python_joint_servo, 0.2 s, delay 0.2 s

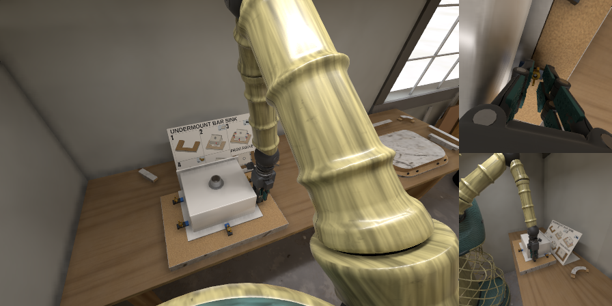R joints 131 -4 -14 125 62 -15 106, 570 -316 923, 0 0 -100, 11 -99 0, 17. Torso joints 753. Base. Head -19 41. Camera 130 -29 1609, 71 -24 -66, -32 -95 0
arm.servo_j([2.285, -0.069, -0.253, 2.179, 1.078, -0.266, 1.857])
arm.gripper.move(0.017)
torso.move(0.753)
base.move(0.000, 0.000, 0.000)
head.move(-0.329, 0.720)

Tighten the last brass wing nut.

arm.servo_j([2.323, -0.005, -0.211, 2.187, 0.818, -0.213, 1.490])
